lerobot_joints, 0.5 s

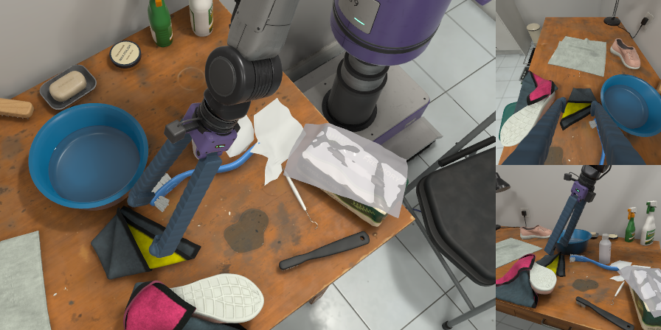R joints -20 42 108 108 -12 98, 857 204 120, 48 -5 -88, -16 -99 -4, 88. Torso joints 195. Camera 950 594 1153, -28 -33 -90, -81 59 3
{"j1.pos": -19.6, "j2.pos": 41.5, "j3.pos": 108.1, "j4.pos": 108.2, "j5.pos": -12.5, "j6.pos": 98.2, "grip.pos": 46, "t1.pos": 194.7}

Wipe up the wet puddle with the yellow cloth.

{"j1.pos": -21.1, "j2.pos": 45.8, "j3.pos": 104.4, "j4.pos": 104.2, "j5.pos": -17.2, "j6.pos": 106.4, "grip.pos": 46, "t1.pos": 194.7}
